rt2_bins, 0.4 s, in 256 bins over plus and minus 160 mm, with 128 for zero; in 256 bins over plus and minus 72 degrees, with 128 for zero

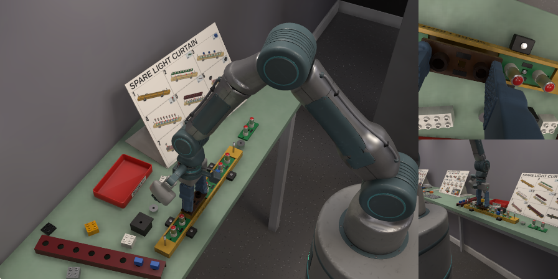R 523 73 58, 1 10 -100, 8 99 10, 61. Base. Camera 75 899 1276, 30 -64 -71, -91 -42 0

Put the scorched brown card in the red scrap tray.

0 128 128 143 128 128 128 101 128 128 128
